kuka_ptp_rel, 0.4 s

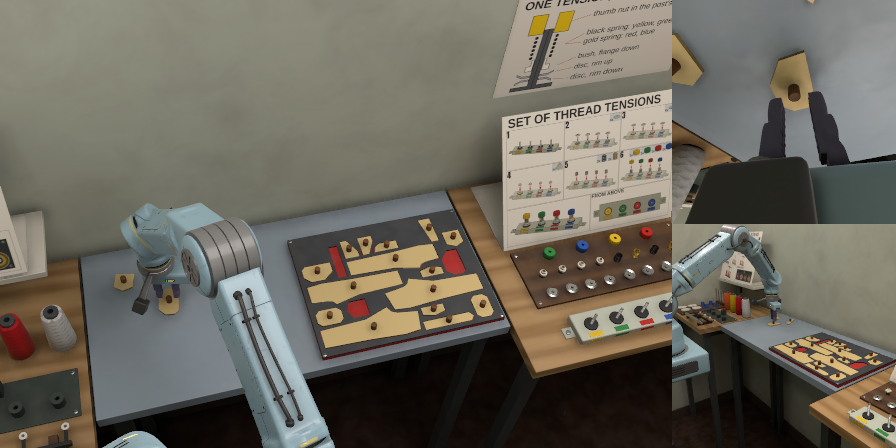R joints -9 55 10 81 -26 53 25, 647 157 38, 0 0 -100, -26 -97 0, 21. Torso joints 540. Base. Camera -263 146 1343, 59 -22 -78, -29 -95 5

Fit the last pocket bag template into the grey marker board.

PTP_REL {A1 0.01, A2 1.50, A3 -0.14, A4 0.24, A5 0.16, A6 -2.01, A7 0.30}
GRIP(15.5)
